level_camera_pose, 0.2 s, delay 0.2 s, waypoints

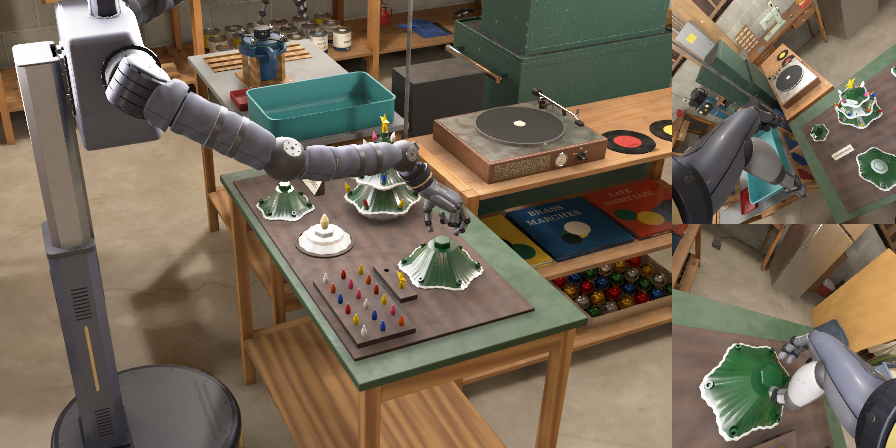R 254 1108 1816, 0 100 0, 99 0 -12, 46, tips 15 16 124, 24 77 125, 6 77 125, -10 40 66, -21 39 59. L -146 729 2263, 0 100 0, -94 0 -35, 96, tips 15 12 123, 21 -106 124, 4 -106 125, -13 -107 122, -28 -104 102. Base. Camera 2037, 0 52 86, 100 1 0
R564777704500600500599500488046t500500500i500500500m500500500r500500500l500500500 L463682816500600500406500465096t500500500i500500500m500500500r500500500l500500500 B500500500

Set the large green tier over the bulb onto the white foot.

R563780704500600500599500488046r500501499l500500499
